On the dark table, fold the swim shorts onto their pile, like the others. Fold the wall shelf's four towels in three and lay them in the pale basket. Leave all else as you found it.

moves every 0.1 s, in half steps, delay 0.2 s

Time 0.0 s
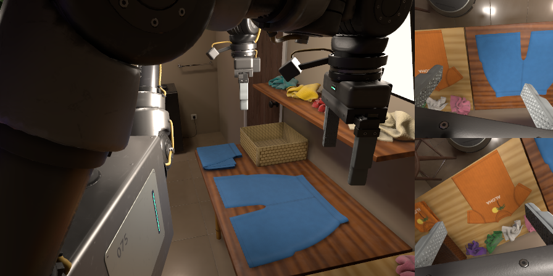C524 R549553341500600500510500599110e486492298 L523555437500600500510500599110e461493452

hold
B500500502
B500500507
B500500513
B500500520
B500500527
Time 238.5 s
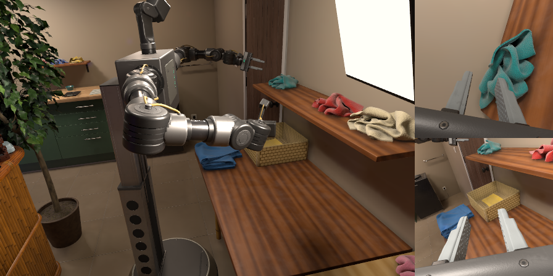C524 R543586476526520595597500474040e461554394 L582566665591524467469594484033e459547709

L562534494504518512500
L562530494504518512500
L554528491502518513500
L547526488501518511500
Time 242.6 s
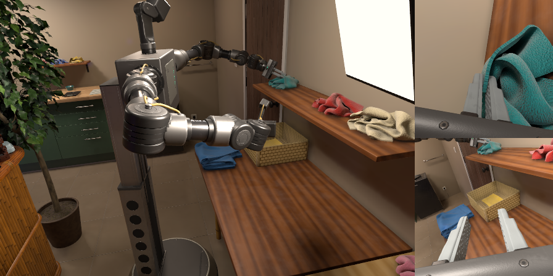C524 R543586477526520595597500474040e461553394 L613582654578537449455589495006e496540694

hold
hold
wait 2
L497470499500500504500
L494440496498500510500e495460498
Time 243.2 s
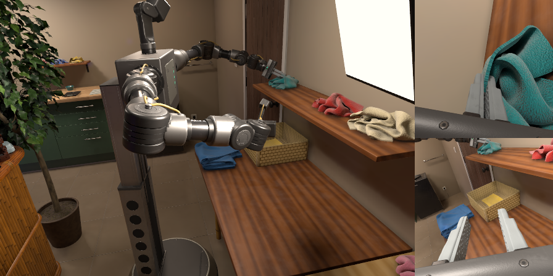C524 R543586477526520595597500474040e461553394 L612582654578537449455589495003e496540694

L488424495496500511500e490450498
L482428491497500513500
L481432489499500512500
L480436487499500512500
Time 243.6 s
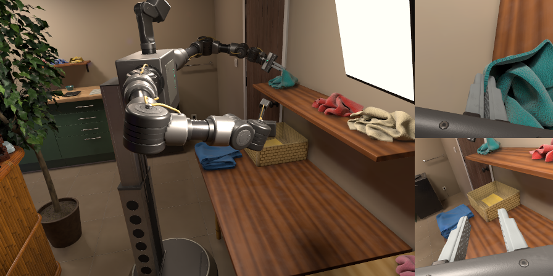C524 R543587477526520595597500474040e461554394 L611571653576540448450586493003e495534694

L479442488496500511500
L476446487497500513500
L472452485497500513500
L469454478496500515500
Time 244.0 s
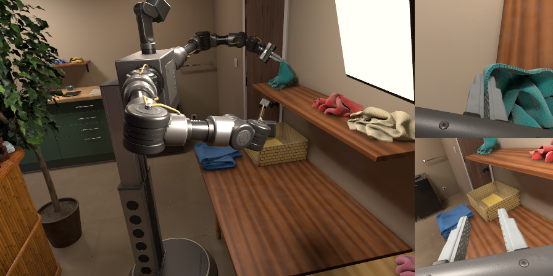C524 R543586477526520595597500474040e461554394 L607559651573545448443582492003e492527694

L463456469497500517500
L459456462497502517500
L453456454497502517500
L448458450495500518500
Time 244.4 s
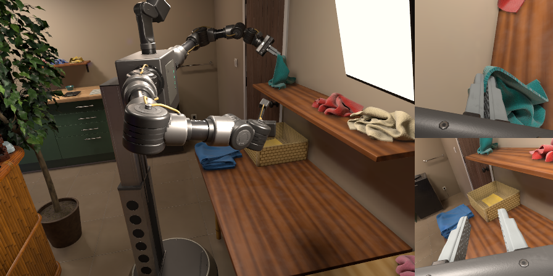C524 R543586477526520595597500474040e461554394 L600549646568551447435576490003e490521694

L443460443495500518500
L441464440497500517500
L441468435497502517500
L443472435495502518500e492466488
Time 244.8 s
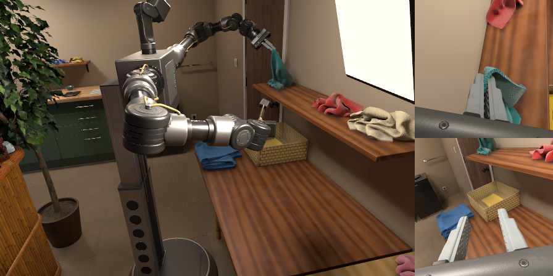C524 R543586477525520595597500474040e461554394 L590541636562557445427567488003e487515693

L445476434495500518500
L446482435497500517500
L450488435496500515500
L454494438495500516500
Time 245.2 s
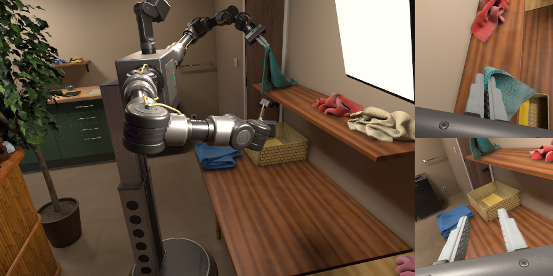C524 R543586477526520595597500474040e461553394 L578536623555562444420558486003e485508691

L456500439495502516500
L458504438497502517500
L458506434497500517500
L460504433496500515500e513478478
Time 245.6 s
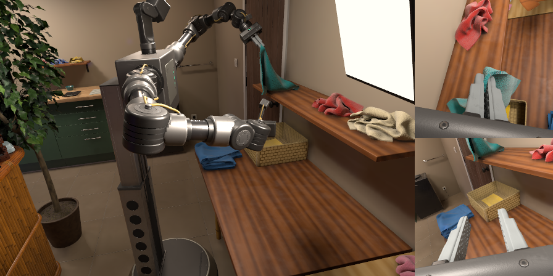C524 R543586477526520595597500474040e461554394 L569535610548566442414549485003e486505688

L461504430496500515500e514478475
L461506430496502515500e518480473
L463510429496502515500e522484471
L464508428495500516500e525484470
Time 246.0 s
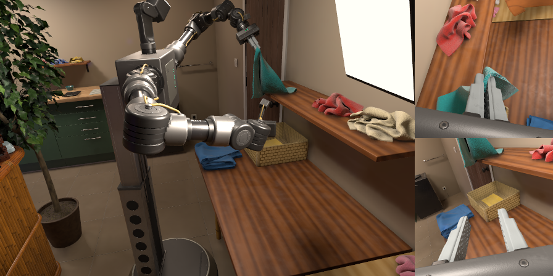C524 R543587477526520595597500474040e461553394 L561536597541570441409539484003e489500684

L468510431495500516500e526484467
L468510431496500515500
L469510433496500515500
L472508434496500515500
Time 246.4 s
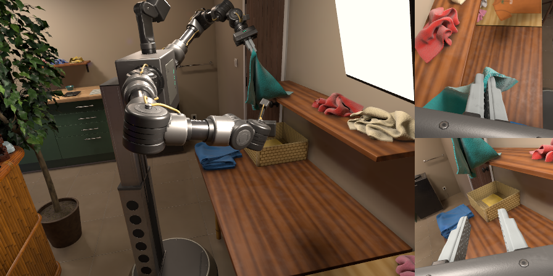C524 R543586477526520595597500474040e461553394 L554538582533572439406529483003e493497677

L476508438496500515500
L477510440495500513500
L481510443496502511500
L481512444496502511500
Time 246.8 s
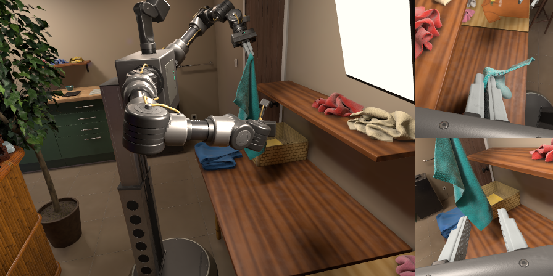C524 R543586476526520595597500474040e461553394 L549540569525574438403518482003e499494670

L482512446496500511500
L485512447498500510500e521492461
L485512447497500508500
L486512449497500508500
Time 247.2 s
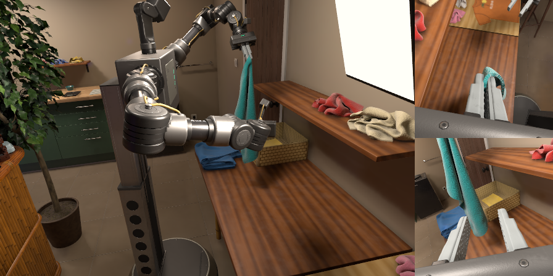C524 R543586477526520595597500474040e461553394 L545543558520574436402511483003e505494662

L487514451497500508500
L489516452498500510500
L492516453498500510500
L495516458497500508500
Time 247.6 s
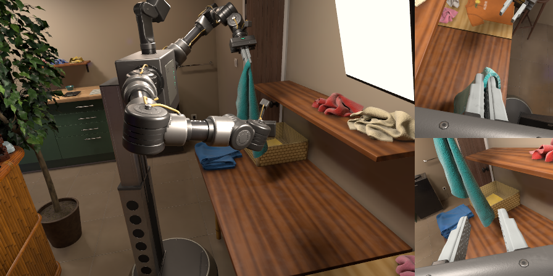C524 R543586476526520595597500474040e461554394 L543545548515574435402505483003e509493654

L497510472498500505500
hold
hold
hold
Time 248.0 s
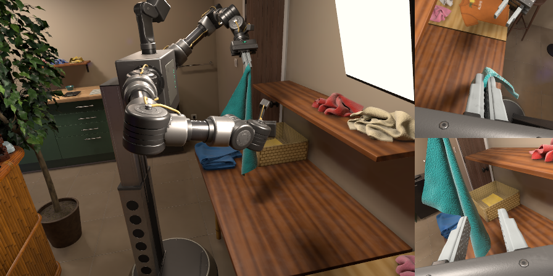C524 R543587476526520595597500474040e461554394 L542548540512575434402500482003e514494647

hold
hold
hold
hold
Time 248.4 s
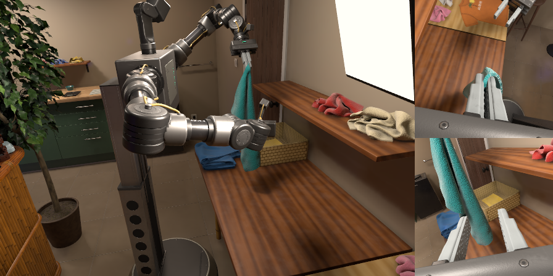C524 R543586477526520595597500474040e461554394 L542548541512574434402500482003e514494647

hold
hold
hold
hold
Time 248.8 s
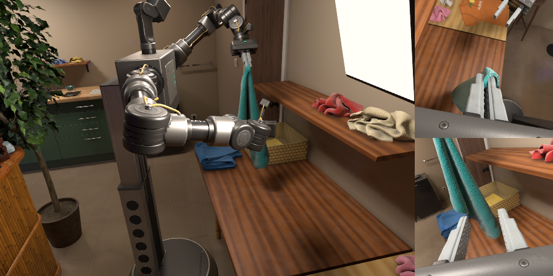C524 R543586476526520595597500474040e461554394 L542548541512575434402500483003e514494647

hold
hold
hold
hold
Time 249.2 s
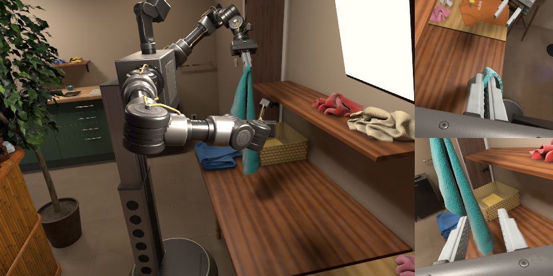C524 R543586476526520595597500474040e461554394 L542548541512574434402500483003e514494647

hold
hold
hold
hold
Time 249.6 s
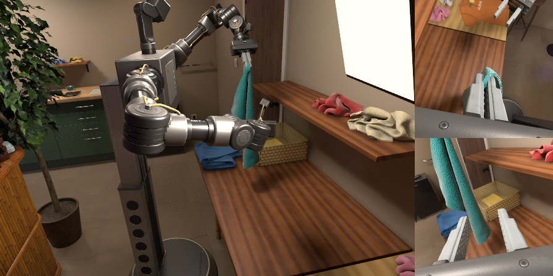C524 R543586477526520595597500474040e461554394 L542548541512574434402500483003e514494647

hold
hold
hold
hold
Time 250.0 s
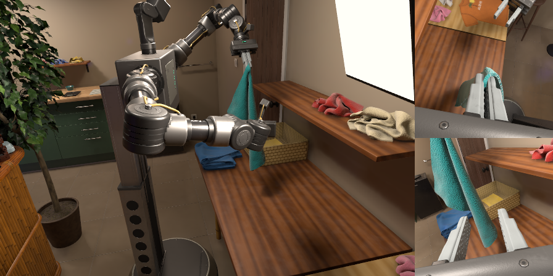C524 R543586476526520595597500474040e461554394 L542548541512574434402500483003e514494647

hold
hold
hold
hold
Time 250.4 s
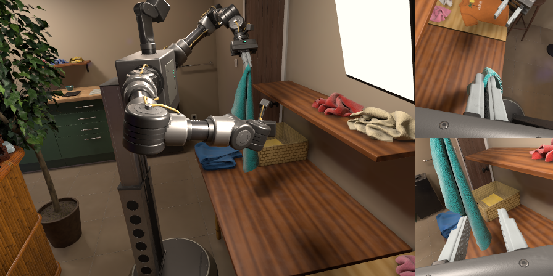C524 R543586477526520595597500474040e461554394 L542548541512574434402500483003e514494647

hold
hold
hold
hold
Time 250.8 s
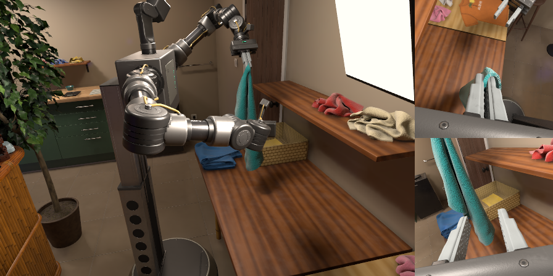C524 R543586476526520595597500474040e461554394 L542548541512574434402500483003e514494647

hold
hold
hold
hold
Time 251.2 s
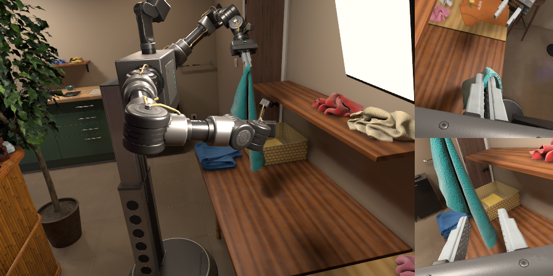C524 R543586476526520595597500474040e461554394 L542548541512574434402500483003e514494647

hold
hold
hold
hold
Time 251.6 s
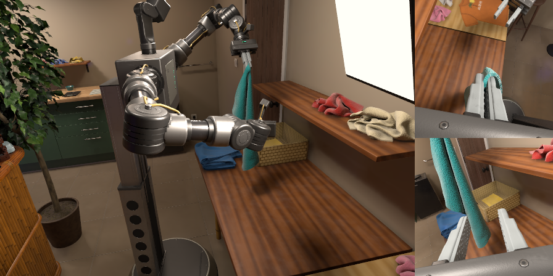C524 R543586476526520595597500474040e461554394 L542548541512574434402500483003e514494647

hold
hold
hold
hold
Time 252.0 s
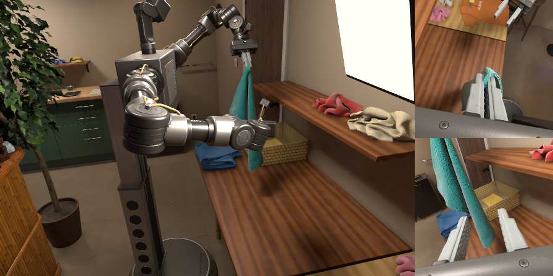C524 R543586476526520595597500474040e461554394 L542548541512574434402500483003e514494647

hold
hold
hold
hold
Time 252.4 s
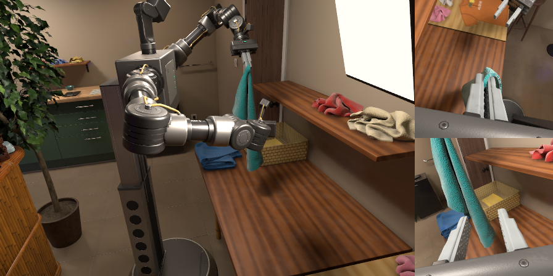C524 R543586476526520595597500474040e461554394 L542548541512574434402500483003e514494647

hold
hold
hold
hold
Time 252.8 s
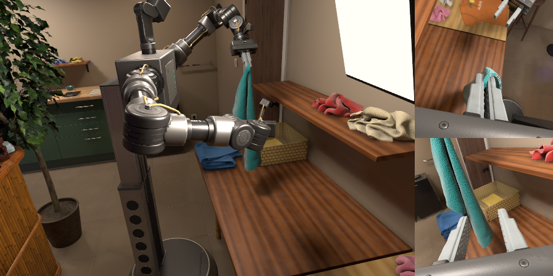C524 R543586476526520595597500474040e461554394 L542548541512574434402500483003e514494647

hold
hold
hold
hold
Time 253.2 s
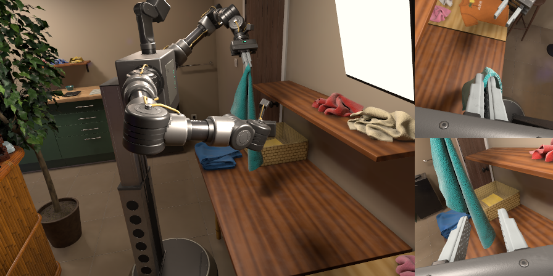C524 R543586476526520595597500474040e461554394 L542548541512574434402500483003e514494647

hold
hold
hold
hold
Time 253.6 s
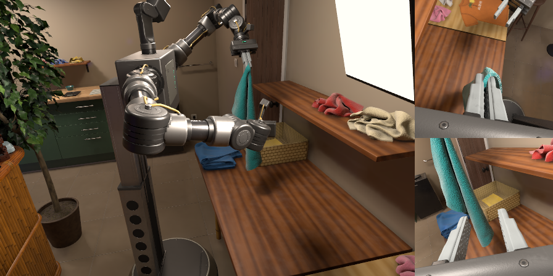C524 R543586476526520595597500474040e461554394 L542548541512574434402500483003e514494647

hold
hold
hold
hold
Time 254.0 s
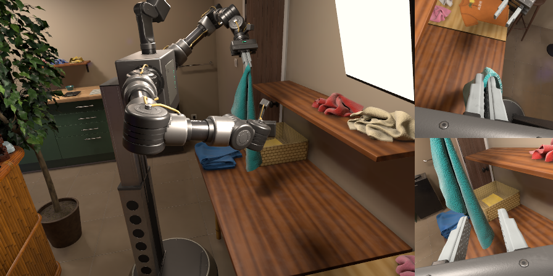C524 R543586476526520595597500474040e461554394 L542548541512574434402500483003e514494647

hold
hold
hold
hold
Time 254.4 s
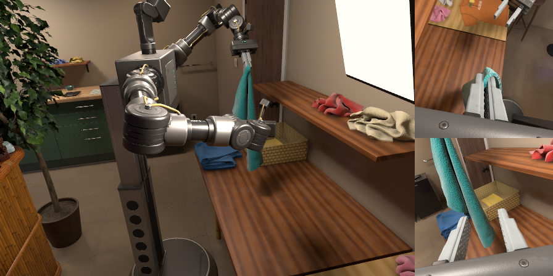C524 R543586476526520595597500474040e461554394 L542548541512574434402500483003e514494647

hold
hold
hold
hold
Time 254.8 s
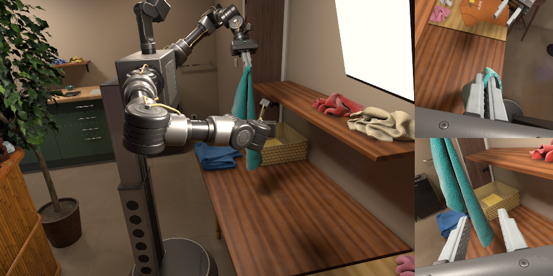C524 R543586476526520595597500474040e461554394 L542548541512574434402500483003e514494647

L500500500499488507500
L502502499499476516500
L504502498499470521500
L504502500501470520500
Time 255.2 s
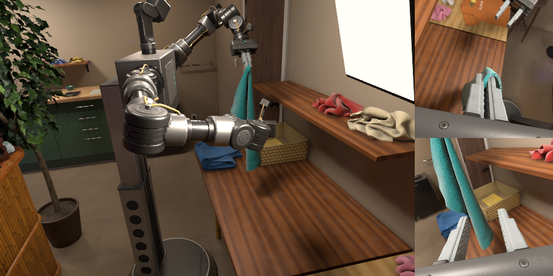C524 R543586477526520595597500474040e461554394 L542548541513575435403497478003e514494647

L504502500501470520500e497488486
L504502500501470520500
L504502498501468520500
L504502498501468520500
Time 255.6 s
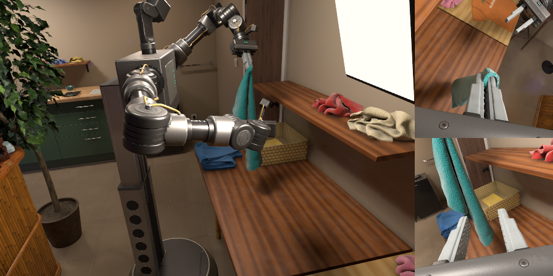C524 R543586476526520595597500474040e461554394 L543549540515577438411484458003e514493645

L504502500500470518500
L504502500500470518500
L503502501501470520500
L502502499501470520500
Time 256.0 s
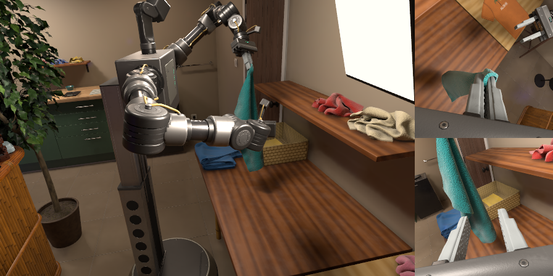C524 R543586476526520595597500474040e461554394 L544549540518579442424473440003e514492642

L502502499501470520500
L502502499501470520500
L502502499501470520500
L502502499501470520500
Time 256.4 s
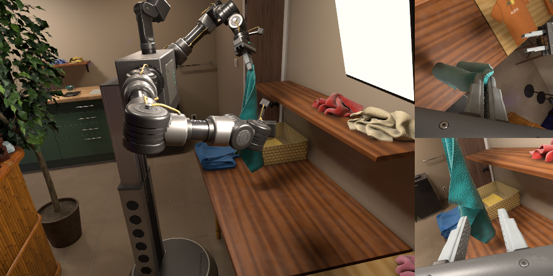C524 R543586477526520595597500474040e461554394 L544550540519582446443464426003e515491639

L503502501501468520500e498492483
L502502499500470518500
L502502499500470518500
L502502499500470518500
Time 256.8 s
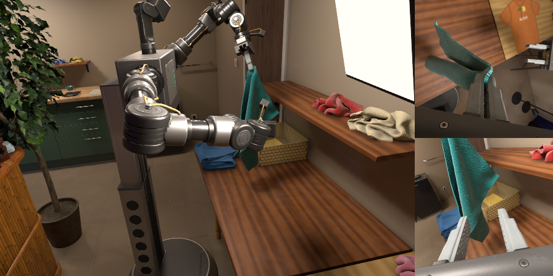C524 R543586476526520595597500474040e461554394 L545550540518585450465458416003e515490636

L502502499500468518500
L502502499499468516500
L502502499496466515500
L502502499496466515500
